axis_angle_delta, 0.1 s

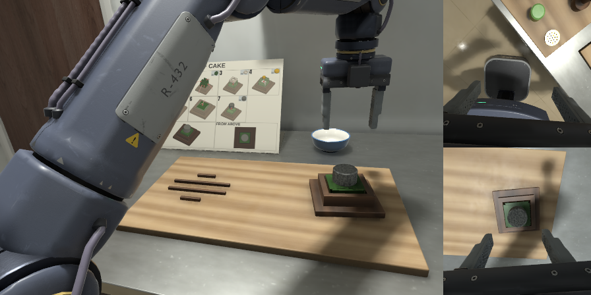R 227 -745 195, 0 1 -100, -58 -81 0, 75. L 370 -73 251, 0 0 -100, 0 -100 0, 110. Base. Camera -170 -294 403, 84 -37 -40, -44 -89 -9

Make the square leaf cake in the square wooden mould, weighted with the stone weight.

done
